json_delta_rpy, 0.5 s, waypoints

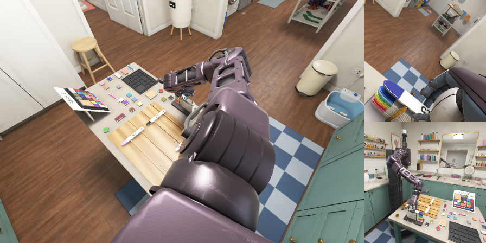R 320 -584 85, 4 -3 -100, -30 -95 1, 14, tips 13 25 105, 20 51 106, 5 52 105, -9 36 47, -18 35 43. Base. Head -64 56. Camera 82 -67 706, 24 -50 -83, -90 -44 0

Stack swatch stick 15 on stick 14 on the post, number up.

{"arm": {"position": {"x": -0.5, "y": 1.3, "z": -12.1}, "grip": 0.01, "thumb": {"thumb_x": 0.6, "thumb_y": 10.3, "thumb_z": -2.4}, "index": {"index_x": -0.8, "index_y": -5.2, "index_z": -1.5}, "middle": {"middle_x": -0.3, "middle_y": -4.4, "middle_z": -2.1}, "ring": {"ring_x": -0.1, "ring_y": 0.2, "ring_z": -0.3}, "little": {"little_x": 0.5, "little_y": -0.5, "little_z": 0.4}}, "base": {"forward": 0.0, "left": 0.2, "turn_left": 0.0}, "head": {"pan": 0.1, "tilt": 0.0}}
